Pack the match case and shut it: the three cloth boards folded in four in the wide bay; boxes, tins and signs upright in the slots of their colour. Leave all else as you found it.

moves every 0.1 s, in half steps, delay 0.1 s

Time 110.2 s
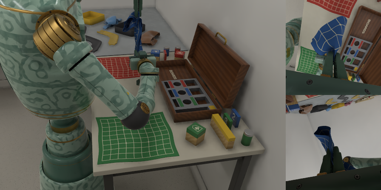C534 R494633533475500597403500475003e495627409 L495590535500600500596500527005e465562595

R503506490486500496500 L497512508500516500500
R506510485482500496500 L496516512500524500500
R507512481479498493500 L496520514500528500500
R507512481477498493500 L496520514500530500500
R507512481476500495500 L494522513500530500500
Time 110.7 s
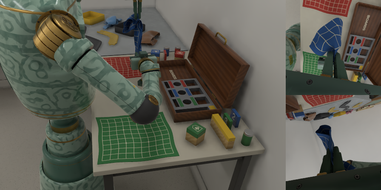C534 R496635529475515596403500475003e506614405 L494595538500600500600500508005e462564598

R507512481476500495500 L496522516500530500500
R506512483477500493500 L496522514500530500500
R504510482477498493500 L498522514500530500500
R505510480475498493500 L498524512500530500500
R505510480474500495500 L498524512500528500500
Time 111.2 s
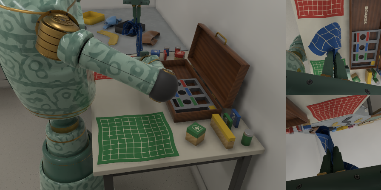C534 R498638524477535591403500475003e517591408 L494601541500600500598500480005e458567601

R506510483476500495500 L497524510502528500500
R506508483477500493500 L497526510502530500500
R506506483477498493500 L499526510500530498500
R506506483475498493500 L499526510500530498500
R504506484475500493500 L499526510500530500500
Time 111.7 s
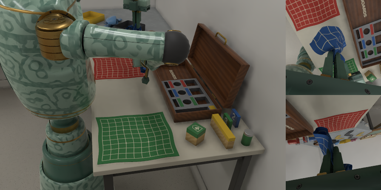C534 R500640520479553582403500475003e521567417 L493608544500600500590500456005e455569603

R504506482477500493500 L499526510500530500500
R504504482476500495500 L499528508500530500500
R504504484476500495500 L499528506500530500500
R506502485477500493500 L499528506500530500500
R504502486477500493500 L501528506500530498500
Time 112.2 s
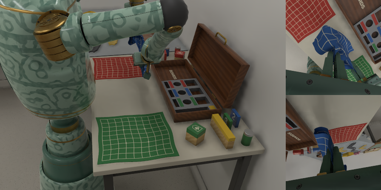C534 R501641516482569570403500475003e519552426 L493614546500600500576500435005e453571604

R504502486477500493500 L501530506500530498500
R504502486476500495500 L499530504500528500500
R506500487476500495500 L499530504500528500500
R506498487477500493500 L502532502500530500500
R504496488477500493500 L500534502500530500500
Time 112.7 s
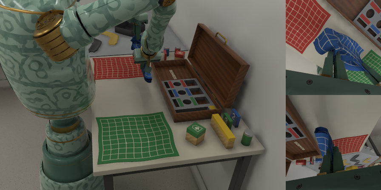C534 R503641512486584553403500475003e511537440 L494623547500600500554500416005e451574605

R504496488477500493500 L500532502502530500500
R504496488478500495500 L502530500500528498500
R503496490480500495500 L502530500500526500500
R503496492484500496500 L500524500500520500500
R501498496488500496500 L500514500500514500500
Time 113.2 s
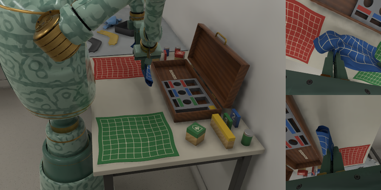C534 R504640509490592538403500475003e505531447 L494631548500600500533500406005e451576605

hold
hold
hold
hold
hold
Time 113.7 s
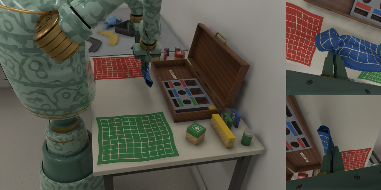C534 R504640509492594533403500475003e502529450 L494633548500600500527500404005e451577605

L498500500
L500500500
R508498501 L508500501
R518498502 L518498502500502500500
R536498505 L536498505
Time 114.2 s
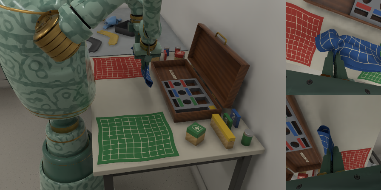C534 R505640509492594533403500475003e503530449 L495633548500600500527500404005e451577605

R549498508 L552496507500502498500
R557496509 L560496508500502498500
R561496510 L563496510500504500500
R561496510 L563498510
R561496510502500500500 L563496510
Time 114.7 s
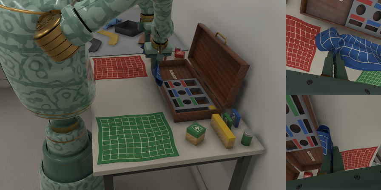C534 R517640511492594533403500475003e508536445 L508632550500600499525499403005e457576601

R561496512e523538481 L561496510502502498500
R559496512e525546479 L561498510502504498500
R559498510e522548485 L561500508
R558502507e521552491 L560502508500502498500
R548514506e517552496 L548516506e516500482
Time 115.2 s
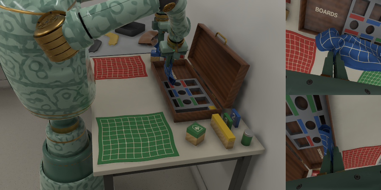C534 R533639513491594533403500475003e514546441 L524632552499600500523500403005e466575594

R536528505e512552498 L534530502500502498500e519512478
R522542501e512554502 L522546501
R510546497e508546497 L512552498
R493546493e507536493 L493554493
R479536491 L477544489
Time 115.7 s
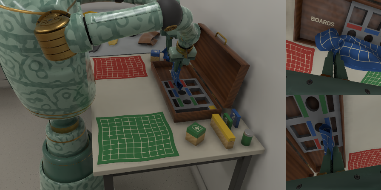C534 R542648514491594533403500475003e518560440 L533641553500600500521500402005e471579589

R462528485 L461534487
R450524481e505500478 L449528485
R444520481e505498478 L444526483
R442520480 L442526482
R444520481e501494490 L442528482
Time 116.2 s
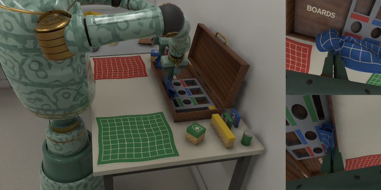C534 R532656510492594533403500475003e519562436 L523650550501600500521500402005e466585592

R444520481498500500500e503506490 L444528485
R446524483498500498500e504510488 L444530483
R450528481499502494500e503512494 L447534485
R456532482497504490500e499506508 L449536487
R458536484498504486500e498512512 L449540487
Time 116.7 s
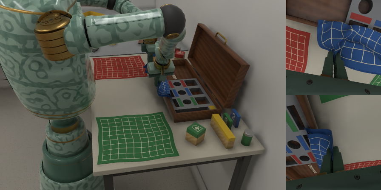C534 R518662506494594533403502476003e519562434 L509658545501600500522500402005e460590597

R459538487498504486500e501526506 L451540488
R460538485498504486500e502540502 L451542488
R462536485498504484500e502540502 L451542488
R462534485498504484500 L453542488
R460534485498504488500 L451544490
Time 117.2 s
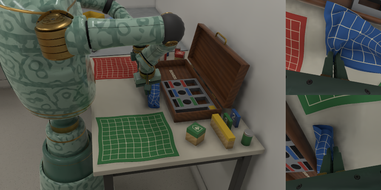C534 R507671502506595531403513478003e519569435 L496669542500600500522500402005e454596598

R457532486499504492500 L453542490500502500500
R458530484 L451540492
R460526485 L455538492500502500500
R469518488 L466530496
R479512489 L478520499
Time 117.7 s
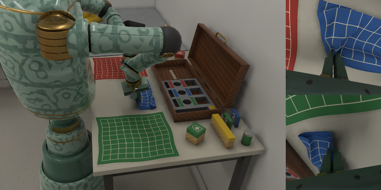C534 R496680499513595530404519481003e518581438 L483681539500600499520499402005e448603599

R491506493 L490510503
hold
hold
hold
L500506502
L500512500
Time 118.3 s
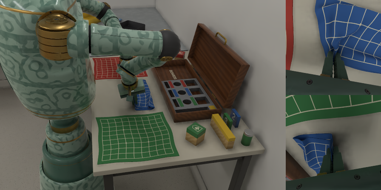C534 R493682498513595530404519481003e518582438 L482682539501600499520499402005e448604599

L500514500
L499514504502502500508
L499508508
L498504512502500500510
L498506514
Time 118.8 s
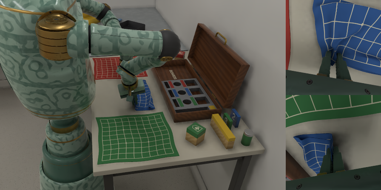C534 R494682498513595530404519481003e518582438 L481684538501600499520499402013e448605598

L498506514502500500509
L496506514
L496504514500500502510
L496504516500500502500
L498504514500500500509
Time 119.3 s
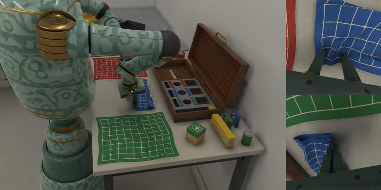C534 R494681498513595530404519481003e518582437 L481685541500600500520500402041e446604599

L496504514
L496504514500500500509
L498504514
L498504512502500502509
L498504514
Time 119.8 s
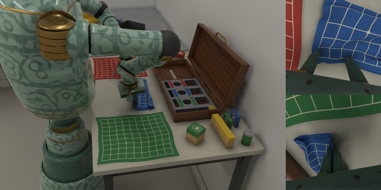C534 R494681498513595530404519481003e518582437 L480685544501600499520499402059e444603601

L498504512
L498504512
L498504512
hold
hold
